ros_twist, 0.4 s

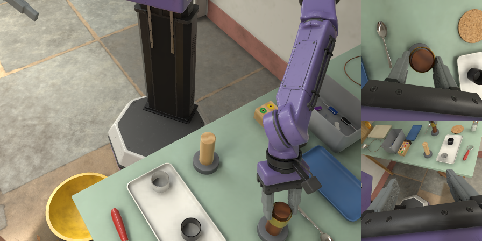R 419 -38 394, 0 82 -58, 99 -9 -12, 94. L 562 580 110, 31 22 -93, 56 -83 0, 47. Camera 969 518 857, -58 -25 -78, -39 92 0

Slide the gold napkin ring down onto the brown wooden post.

right_twist: {linear: {x: 0.000, y: 0.000, z: 0.000}, angular: {x: 0.00, y: 0.00, z: 0.00}}
right_gripper: {position: 0.094}
left_twist: {linear: {x: -0.001, y: -0.001, z: -0.091}, angular: {x: 0.00, y: 0.00, z: 0.00}}
left_gripper: {position: 0.039}
